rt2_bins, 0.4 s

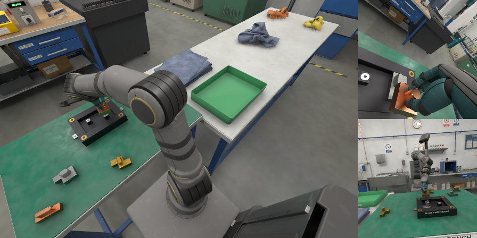R 548 30 112, -1 0 -100, 87 -50 -1, 12, tips 12 25 104, 22 49 106, 5 50 105. Base. Camera -6 106 598, 44 -43 -79, -70 -71 0

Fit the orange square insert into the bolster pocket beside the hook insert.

0 154 149 110 127 128 161 255 128 128 128 128 127 127 128 128 128 128 128 128
